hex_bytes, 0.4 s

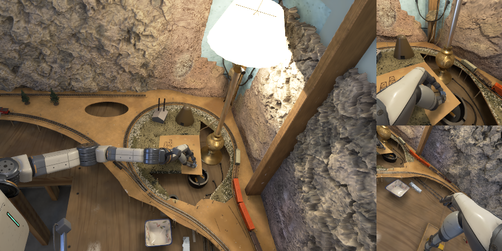R -94 742 136, 0 100 0, 99 0 13, 96, tips 15 -12 123, 21 106 124, 4 106 125, -13 107 122, -28 104 102. L 139 934 635, 70 70 -17, -29 5 -96, 1, tips 15 -34 124, 16 -55 126, 6 -45 63, -10 -43 56, -22 -42 51. Camera 949, 9 74 67, 99 -12 0

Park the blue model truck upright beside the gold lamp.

800800800800800800000800800800800800800800800800800800800800800800800800800800800800E2C7EF8BE81A7E873481680180681180580F81C7F97FC80C
